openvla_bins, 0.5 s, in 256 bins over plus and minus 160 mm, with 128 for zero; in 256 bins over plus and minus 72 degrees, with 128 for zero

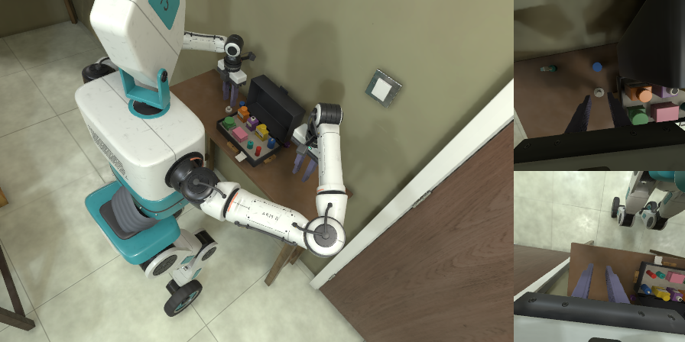R 141 8 985, -14 57 81, -66 -66 35, 30. L -117 -303 1325, -14 58 80, 64 67 -37, 39. Base. Camera 980, 14 -57 -81

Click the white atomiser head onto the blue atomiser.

128 128 128 128 128 128 59 126 134 138 128 128 128 78 128 128 128
